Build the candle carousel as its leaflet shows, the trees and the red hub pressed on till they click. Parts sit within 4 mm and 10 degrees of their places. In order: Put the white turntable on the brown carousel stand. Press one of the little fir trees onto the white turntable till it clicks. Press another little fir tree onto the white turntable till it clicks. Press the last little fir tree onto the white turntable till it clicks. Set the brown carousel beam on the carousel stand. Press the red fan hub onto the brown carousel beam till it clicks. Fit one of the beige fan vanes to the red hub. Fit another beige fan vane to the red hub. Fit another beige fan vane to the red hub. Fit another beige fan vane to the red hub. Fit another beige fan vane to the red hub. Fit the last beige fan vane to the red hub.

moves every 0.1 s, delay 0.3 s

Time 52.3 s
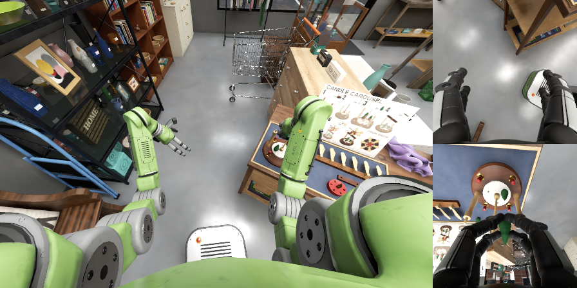C555 R583631351518590539410500543000t518493646i518506645m482514647r482486647e554620267 L452653358540589523555497417126t518574647i518426647m482426647r482574647e441635279

R515522497
R506514497500499499500
R501507498
R500504499
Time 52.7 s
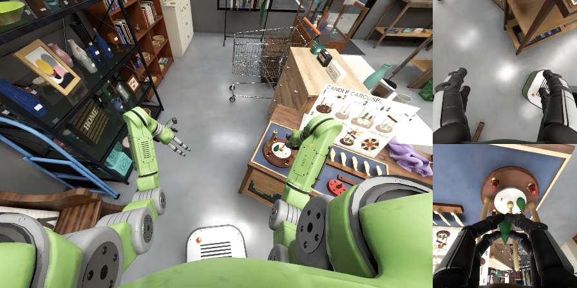C555 R596646347514591539406499535000t518493646i518506645m482514647r482486647e556627262 L452653358540589523555497417126t518574647i518426647m482426647r482574647e440635278

R500502499
hold
hold
hold
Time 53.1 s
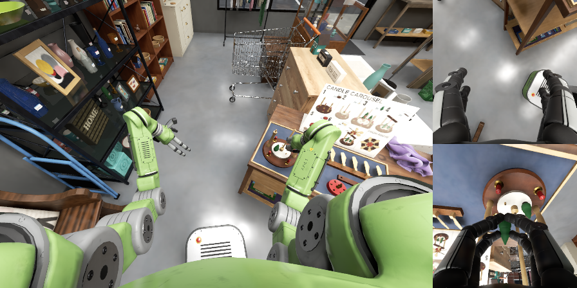C555 R597650347515591539406500535000t518493646i518506645m482514647r482486647e556628262 L452653358540589523555497417126t518574647i518426647m482426647r482574647e441635278

hold
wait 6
R499509500
R499518501
R499522501
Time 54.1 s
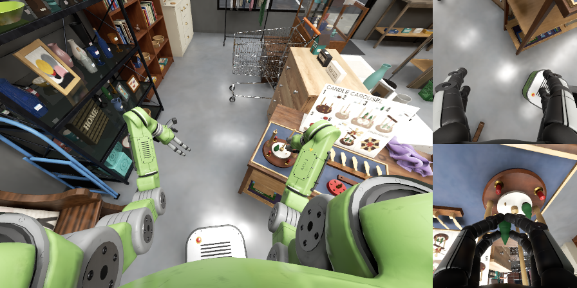C555 R597650347515591539406500535000t518493646i518506645m482514647r482486647e555628261 L452653358540589523555497417126t518574647i518426647m482426647r482574647e441635278

R499522500
R499518499
R500513499501500500500
R500509499
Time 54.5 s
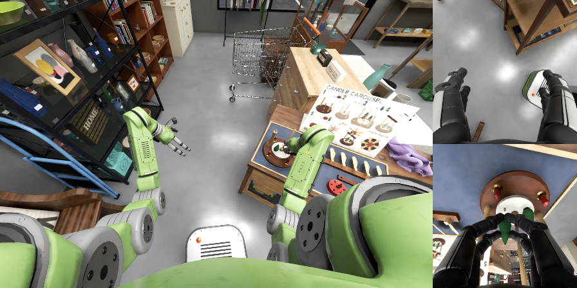C555 R596659348515591539406500535000t518493646i518506645m482514647r482486647e554631260 L452653358540589523555497417126t518574647i518426647m482426647r482574647e441635278

R500507498
hold
hold
hold
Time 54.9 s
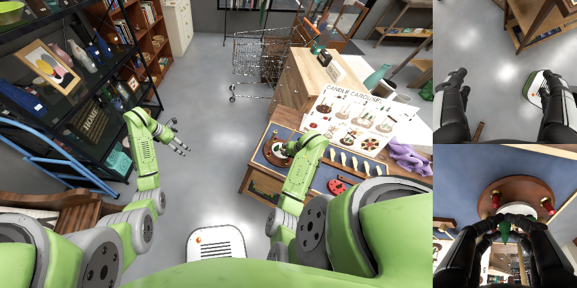C555 R596663348515591540406500535000t518493646i518506645m482514647r482486647e554633258 L452653358540589523555497417126t518574647i518426647m482426647r482574647e441635278

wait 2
R500501499
R500503499
R500504499
R500504498
R501503498
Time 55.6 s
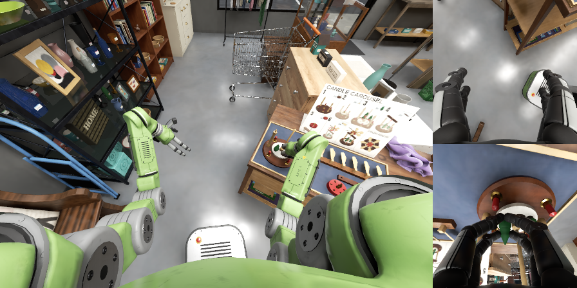C555 R596664348515591540406500535000t518493646i518506645m482514647r482486647e554633258 L452653358540589523555497417126t518574647i518426647m482426647r482574647e441635278

R501503497
hold
hold
R499500500t500511495i500483492m500480492r500521491
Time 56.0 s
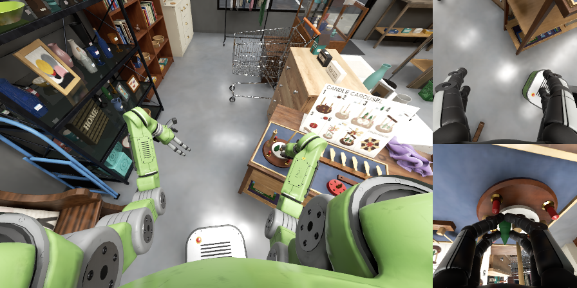C555 R597666347515590540406500535000t518493646i518506645m482514646r482486647e553634257 L452653358540589523555497417126t518574647i518426647m482426647r482574647e441635278

R498497501t500521488i500470481m500467481r500534481
R499496501t500523486i500468478m500464478r500537477
R500496500t500516491i500477486m500472485r500529485
Rt500508495i500486492m500481491r500519491
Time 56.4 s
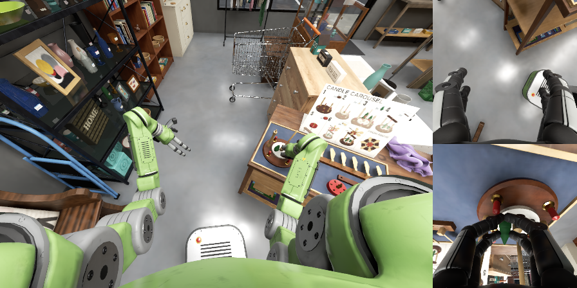C555 R597666347515590540406500535000t518494645i518505645m482513646r482486647e553634258 L452653358540589523555497417126t518574647i518426647m482426647r482574647e441635278

Rt500501499i500496498m500491497r500510497
Rt500498500i500501500m500495499r500505499
Rr500505498
Ri500501500m500494498
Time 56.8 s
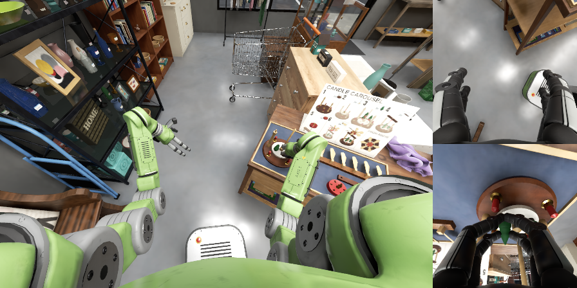C555 R596665348515591540406500535000t518494645i518504645m482513646r482487646e553633258 L452653358540589523555497417126t518574647i518426647m482426647r482574647e441635278

hold
Rt500497500i500504500m500496498r500503498
Rt500491501i500510502m500501499r500498500
Rt500488501i500514501m500505499r500494500
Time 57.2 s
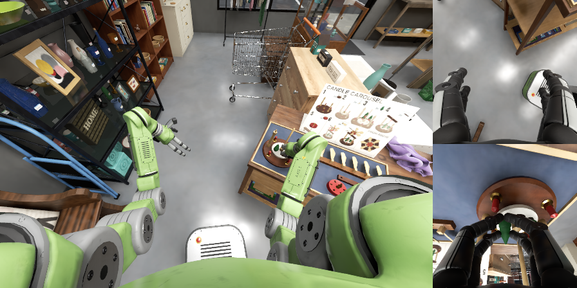C555 R596665348515591540406500535000t518492645i518506645m482515647r482486647e553633258 L452653358540589523555497417126t518574647i518426647m482426647r482574647e441635278

Ri500511501m500505500r500494500
Rm500504500
Rr500498500
hold
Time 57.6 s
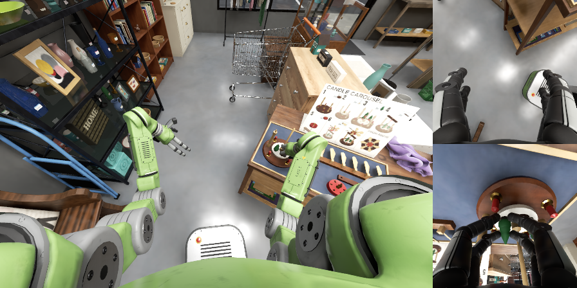C555 R596665348515591540406500535019t518481646i518517646m482517646r482483647e554633258 L452653358540589523555497417126t518574647i518426647m482426647r482574647e441635278

hold
R500491497t500501500i500499500
R502483494500501500500t500498500i500502500m500503500r500496500
R508480487499503501500
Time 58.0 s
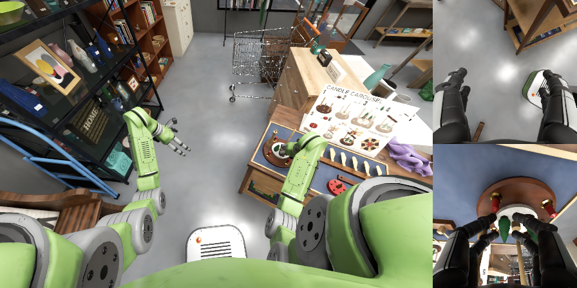C555 R596665348515591540406500535025t518479646i518521647m482520647r482480646e554633258 L452653358540589523555497417126t518574647i518426647m482426647r482574647e441635278

R513480481498505501500r500498500
R517481485498506501500
R519484495498506501500
R521488513498507501500
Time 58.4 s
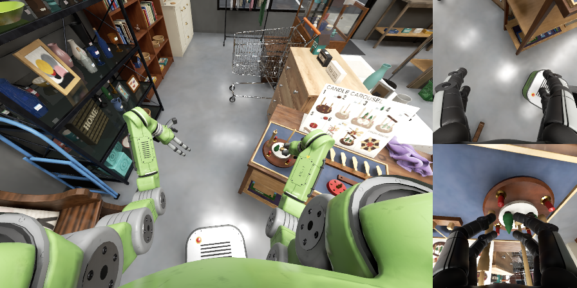C555 R599657343516591538408500538029t518477646i518522647m482523647r482477646e554631258 L452653358540589523555497417126t518574647i518426647m482426647r482574647e441635278

R523491529498508500500
R525493540498508500500
R527494543498508501500
R531496542498508501500
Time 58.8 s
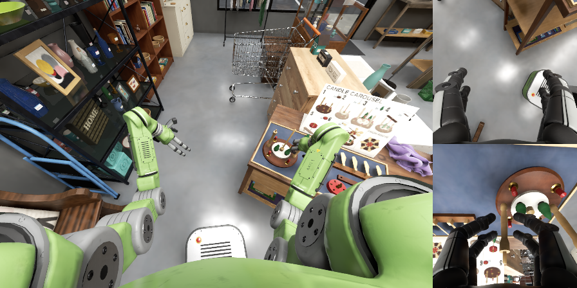C555 R607652346518592535411499546029t518477646i518523647m482523647r482477646e558629263 L452653358540589523555497417126t518574647i518426647m482426647r482574647e441635279

R534498540498508501500
R536502536499509501500
R535506533499509501500
R528514526500508500500
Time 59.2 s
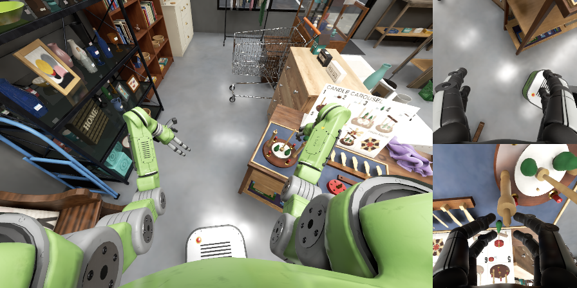C555 R622651365520594528418500558029t518477646i518523647m482523647r482477646e572619286 L452653358540589523555497417126t518574647i518426647m482426647r482574647e440635278

R519519520502507499500
R511521512503505498500
R506518507502503498500
R502514502
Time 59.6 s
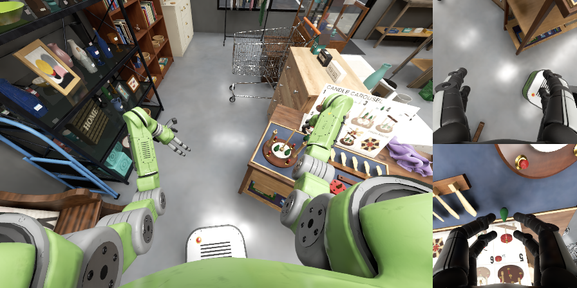C555 R634657377521595523426500567029t518477646i518523647m482523647r482477646e580611298 L452653358540589523555497417126t518574647i518426647m482426647r482574647e440636278

R500509500501501499500
R499505499
R499502499
hold
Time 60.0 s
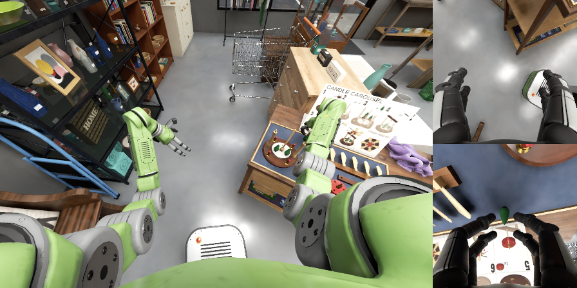C555 R636663379524594524428500570029t518477646i518523647m482523647r482477646e581612299 L452653358540589523555497417126t518574647i518426647m482426647r482574647e440636278

hold
hold
hold
hold
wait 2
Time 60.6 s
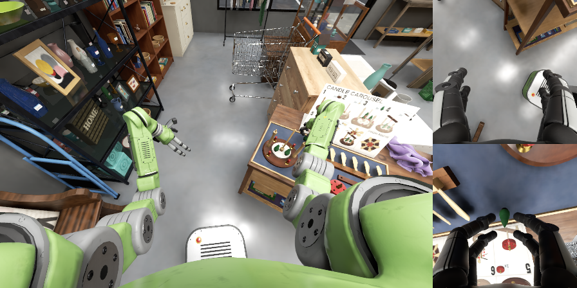C555 R636664379524594524428500570029t518477646i518523647m482523647r482477646e580613299 L452653358540589523555497417126t518574647i518426647m482426647r482574647e440636278

R498505498
R498512497
R498517497
R500517499
R500513500
R500508500
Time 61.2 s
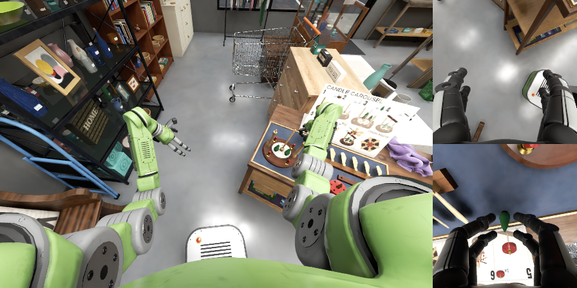C555 R636668379524594524428500570029t518477646i518523647m482523647r482477646e580614298 L452653358540589523555497417126t518574647i518426647m482426647r482574647e440636278

R499503499
hold
hold
Rt500502500i500497500m500497500r500502500
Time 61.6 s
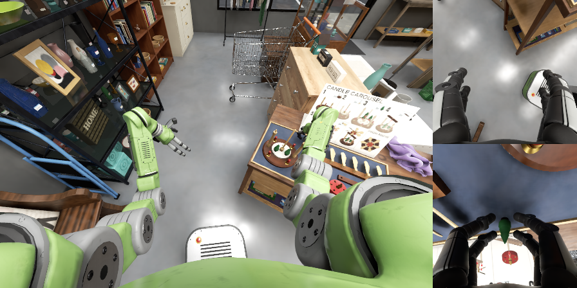C555 R636673379524594524428500570029t518477646i518523647m482523647r482477646e580615298 L452653358540589523555497417126t518574647i518426647m482426647r482574647e440636278

Rt500505500i500495500m500495500r500505500
Ri500495500m500495500
Rt500505500i500495500m500495500r500505500
Rt500504500i500495500m500495500r500505500
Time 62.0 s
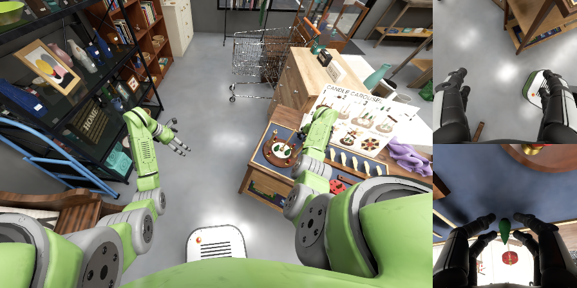C555 R636673379524594524428500570025t518479646i518520647m482521647r482479646e580615298 L452653358540589523555497417126t518574647i518426647m482426647r482574647e440636278

Rt500504500i500495500m500495500r500505500
Rt500504500i500495500m500495500r500505500
Rt500504500i500495500m500499500r500500499
Rt500504501i500495500r500500499
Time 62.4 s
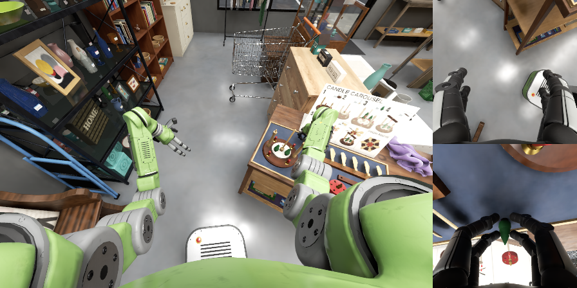C555 R636673379524594524428500570013t518485646i518515647m482515647r482484647e580615298 L452653358540589523555497417126t518574647i518426647m482426647r482574647e440635278

Rt500504500i500494499m500500499
Rt500505500i500494500
Ri500498500m500498500r500500501
Rt500507497i500491496m500488496r500510497
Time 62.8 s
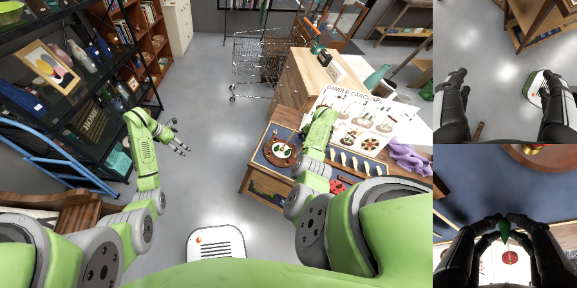C555 R636673379524594524428500570002t518490647i518509647m482515647r482484646e580615298 L452653358540589523555497417126t518574647i518426647m482426647r482574647e440636278

Rt500515491i500478487m500475488r500524489
Rt500518489i500474483m500472484r500528485
R500498499t500510495i500484491m500482492r500518492
R500496499t500502498i500495497m500492497r500507497
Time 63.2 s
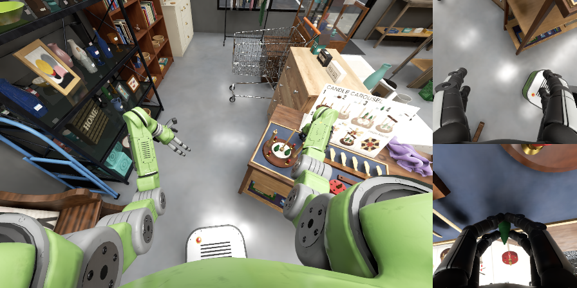C555 R636673379524594524428500570000t518494646i518505646m482512646r482485646e580615298 L452653358540589523555497417126t518574647i518426647m482426647r482574647e440636278

R499493499t500499500i500500499m500497499r500503499
R499491499t500499500
hold
Rt500500499
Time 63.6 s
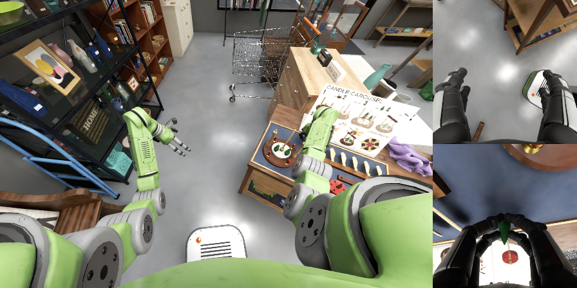C555 R636672379524594524428500570000t518493645i518506645m482513646r482484646e580615298 L452653358540589523555497417126t518574647i518426647m482426647r482574647e440636278

Rt500510494i500485492m500481492r500519492
R499498499t500521488i500471482m500468482r500532482
Rt500521488i500471481m500466480r500534481
Rt500513493i500480489m500476487r500525488
Rt500506497i500490495m500485493r500516494
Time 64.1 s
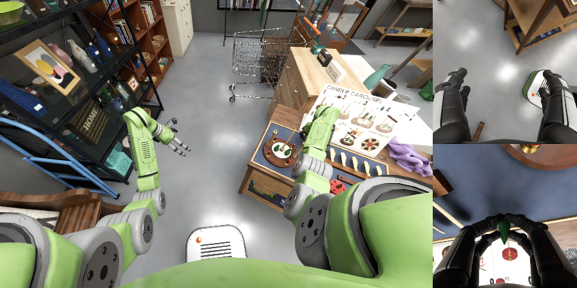C555 R636671379524594524428500570000t518494644i518505644m482512646r482485646e580614298 L452653358540589523555497417126t518574647i518426647m482426647r482574647e440636278

Rt500499500i500501500m500495498r500506498
Rt500497500i500503501m500497499r500503499
Rr500504499
Rt500500499i500499500m500494498r500506498
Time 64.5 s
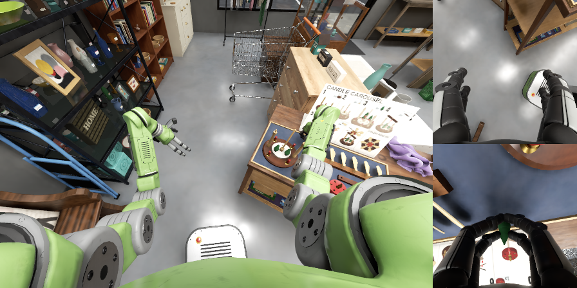C555 R636671379524594524428500570000t518493645i518505644m482512646r482485646e580614298 L452653358540589523555497417126t518574647i518426647m482426647r482574647e440636278

Rt500512494i500483491m500479490r500522490
Rt500522488i500470480m500466479r500535480
Rt500522487i500469477m500463476r500537477
Rt500515492i500478486m500471484r500529485
Rt500508496i500487493m500480491r500520491
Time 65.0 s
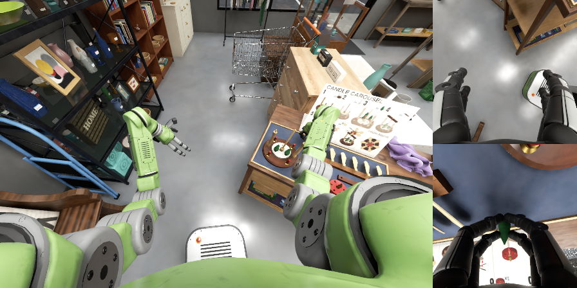C555 R636671379524594524428500570000t518493643i518504644m482512646r482486646e580614298 L452653358540589523555497417126t518574647i518426647m482426647r482574647e440636278

Rt500501499i500496498m500489496r500510496
Rt500495501i500504501m500497499r500503499
R499496499501498500500m500496499
R498490498500495500500i500503501
R496485498500491500500t500508497i500490495m500484493r500515494
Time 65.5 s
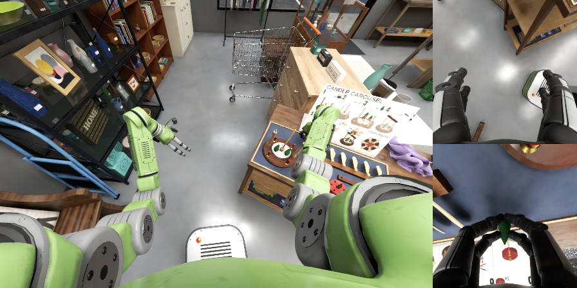C555 R636671379524594524428500570000t518492644i518506644m482513646r482485646e580614298 L452653358540589523555497417126t518574647i518426647m482426647r482574647e440636278

R495483498500486500500t500519491i500475485m500470484r500529485
R494482497500483500500t500524486i500468477m500462475r500538476
R494482497500482500500t500517490i500475484m500468481r500533482
R494484497500481501500t501510494i500484491m500477488r500524488
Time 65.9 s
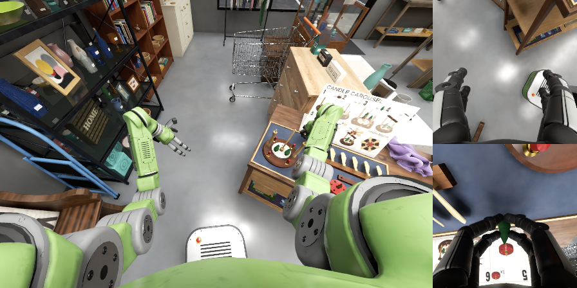C555 R635666379521594528420500560000t518494643i518504643m482512646r482485646e580614297 L452653358540589523555497417126t518574647i518426647m482426647r482574647e440636278

R494484498500480500500t501503498i500493497m500486494r500515494
R493484498500480500500t500496501i500503502m500496499r500505499
R493485497500481500500t500496501i500505502m500497499r500503499
R493485497500481500500t500497501
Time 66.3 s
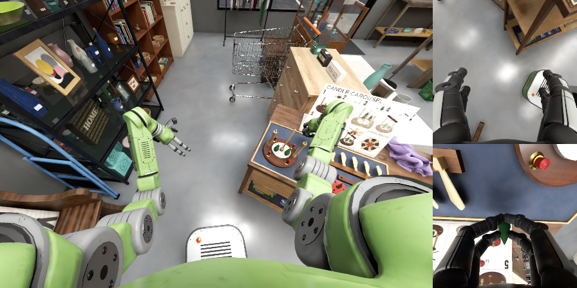C555 R633660379513594532408500538000t518494643i518504643m482512646r482486646e581613296 L452653358540589523555497417126t518574647i518426647m482426647r482574647e440636278

R492487496500481500500t500507497i500491495m500484493r500515493
R491487496500481500500t500518490i500475484m500470483r500530484
R491488496500481500500t500524486i500467477m500462475r500538476
R491488497500481500500t500518491i500475485m500468481r500533482
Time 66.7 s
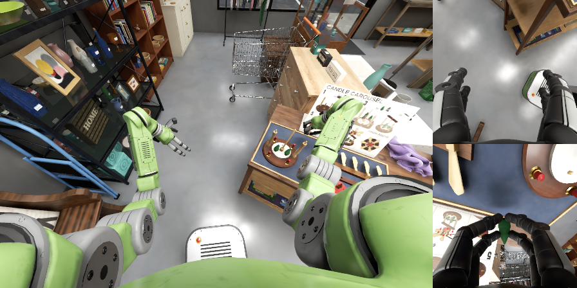C555 R629653378503594535400500507000t518491644i518506644m482513646r482485646e583610295 L452653358540589523555497417126t518574647i518426647m482426647r482574647e440635278

R490488497500481501500t500510495i500485492m500476488r500524489
R490489496500481501500t500503498i500494497m500486493r500515494
R490489496500481500500t500496501i500503502m500496498r500505499
R490490496500481500500t500496501i500505502m500497499r500503499e503485504 Le500500501
